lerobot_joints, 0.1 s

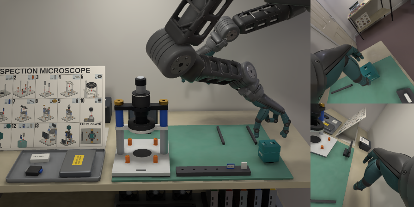R joints 30 49 -69 107 20 -46 45, 458 -149 198, 0 0 -100, 91 42 0, 54, tips 15 -1 124, 15 94 125, 6 43 74, -10 41 66. L joints 34 19 -105 98 59 -46 -52, 105 -64 107, 0 1 -100, 68 73 1, 74, tips 15 -2 125, 24 -91 125, 7 -91 125, -10 -40 66. Torso joints 627. Base. Camera -452 1187 701, 60 -72 -35, -77 -64 -1
{"right_j1.pos": 29.5, "right_j2.pos": 48.9, "right_j3.pos": -69.1, "right_j4.pos": 106.9, "right_j5.pos": 19.6, "right_j6.pos": -45.6, "right_j7.pos": 44.9, "right_grip.pos": 57, "right_thumb_x.pos": 14.8, "right_thumb_y.pos": -0.7, "right_thumb_z.pos": 124.4, "right_index_x.pos": 15.0, "right_index_y.pos": 94.0, "right_index_z.pos": 125.3, "right_middle_x.pos": 6.0, "right_middle_y.pos": 43.1, "right_middle_z.pos": 73.7, "right_ring_x.pos": -9.8, "right_ring_y.pos": 40.8, "right_ring_z.pos": 65.8, "left_j1.pos": 34.1, "left_j2.pos": 19.2, "left_j3.pos": -105.3, "left_j4.pos": 97.7, "left_j5.pos": 59.4, "left_j6.pos": -45.7, "left_j7.pos": -52.3, "left_grip.pos": 77, "left_thumb_x.pos": 15.0, "left_thumb_y.pos": -2.1, "left_thumb_z.pos": 124.7, "left_index_x.pos": 24.1, "left_index_y.pos": -91.3, "left_index_z.pos": 125.3, "left_middle_x.pos": 6.7, "left_middle_y.pos": -91.4, "left_middle_z.pos": 125.3, "left_ring_x.pos": -9.9, "left_ring_y.pos": -40.1, "left_ring_z.pos": 65.7, "t1.pos": 627.0, "forward.pos": 0.0, "left.pos": 0.0, "turn_left.pos": 0.0}

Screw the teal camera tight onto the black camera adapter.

{"right_j1.pos": 29.5, "right_j2.pos": 48.9, "right_j3.pos": -69.1, "right_j4.pos": 106.9, "right_j5.pos": 19.6, "right_j6.pos": -45.6, "right_j7.pos": 44.9, "right_grip.pos": 57, "right_thumb_x.pos": 14.8, "right_thumb_y.pos": -1.5, "right_thumb_z.pos": 124.3, "right_index_x.pos": 15.1, "right_index_y.pos": 94.0, "right_index_z.pos": 125.3, "right_middle_x.pos": 6.0, "right_middle_y.pos": 43.4, "right_middle_z.pos": 73.4, "right_ring_x.pos": -9.8, "right_ring_y.pos": 40.7, "right_ring_z.pos": 65.3, "left_j1.pos": 33.2, "left_j2.pos": 18.6, "left_j3.pos": -105.5, "left_j4.pos": 94.6, "left_j5.pos": 60.8, "left_j6.pos": -43.6, "left_j7.pos": -55.2, "left_grip.pos": 78, "left_thumb_x.pos": 15.0, "left_thumb_y.pos": -2.2, "left_thumb_z.pos": 124.7, "left_index_x.pos": 24.2, "left_index_y.pos": -91.4, "left_index_z.pos": 125.3, "left_middle_x.pos": 6.8, "left_middle_y.pos": -91.4, "left_middle_z.pos": 125.3, "left_ring_x.pos": -9.9, "left_ring_y.pos": -40.0, "left_ring_z.pos": 64.9, "t1.pos": 627.0, "forward.pos": 0.0, "left.pos": 0.0, "turn_left.pos": 0.0}
